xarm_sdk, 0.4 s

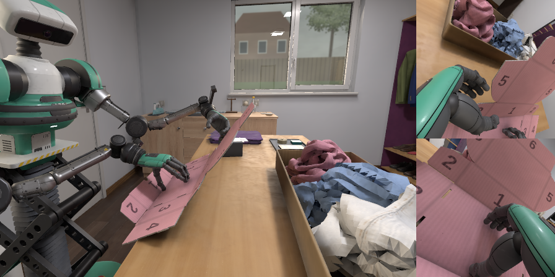R 502 12 826, 45 5 -89, 89 -1 45, 76, tips 13 0 124, 21 91 125, 3 91 125, -12 93 121, -28 95 107. L 626 200 976, -15 -94 -30, -92 2 40, 46, tips 15 -16 125, 21 -77 125, 5 -77 125, -12 -78 121, -27 -80 109. Base. Camera 709 -684 1131, -13 97 -21, 99 13 -1
right.set_servo_cartesian([502.3, 11.7, 826.4, 153.0, -3.1, 90.9])
right.set_gripper_position(677)
right.move_thumb(13.4, -0.4, 124.1)
right.move_index(20.9, 91.4, 125.4)
right.move_middle(2.9, 90.7, 125.1)
right.move_ring(-12.4, 93.0, 121.4)
right.move_little(-27.7, 94.7, 107.2)
left.set_servo_cartesian([625.9, 200.3, 976.3, 126.9, -60.3, -41.9])
left.set_gripper_position(409)
left.move_thumb(15.1, -16.0, 124.7)
left.move_index(21.0, -77.4, 125.1)
left.move_middle(4.5, -77.0, 124.8)
left.move_ring(-12.3, -77.9, 121.5)
left.move_little(-27.2, -79.5, 108.9)
base.move(0.0, 0.0, 0.0)

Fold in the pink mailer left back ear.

right.set_servo_cartesian([501.9, 12.4, 817.3, 141.9, -2.6, 91.6])
right.set_gripper_position(658)
right.move_thumb(15.0, 1.9, 124.7)
right.move_index(20.8, 91.6, 125.4)
right.move_middle(3.7, 92.0, 125.7)
right.move_ring(-12.5, 93.7, 121.4)
right.move_little(-27.7, 94.7, 107.3)
left.set_servo_cartesian([628.4, 200.7, 974.5, 126.6, -60.2, -41.7])
left.set_gripper_position(410)
left.move_thumb(15.4, -15.9, 123.9)
left.move_index(21.0, -77.6, 125.1)
left.move_middle(4.5, -76.8, 124.5)
left.move_ring(-12.3, -77.7, 121.5)
left.move_little(-27.1, -79.4, 108.9)
base.move(0.2, 0.0, 0.0)
